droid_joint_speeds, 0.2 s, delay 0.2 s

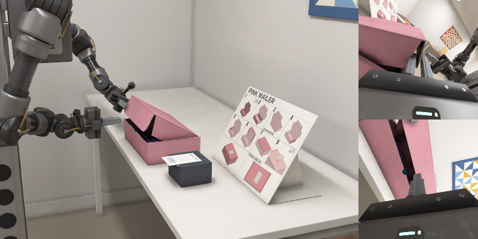R joints -27 3 -57 100 46 19 -99, 302 -12 915, 99 15 -3, 3 0 100, 0. L joints 42 48 -104 90 16 46 -106, 375 130 924, 3 -100 0, -86 -2 52, 14. Torso joints 870. Base. Camera -32 -1623 1412, 33 90 -29, 94 -34 1

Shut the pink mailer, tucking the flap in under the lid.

[0.00, 0.00, 0.00, 0.00, 0.00, 0.00, 0.00, 1.00, 0.00, 0.00, 0.00, 0.00, 0.00, 0.00, 0.00, 0.91, 0.000, 0.000, 0.000, 0.00]
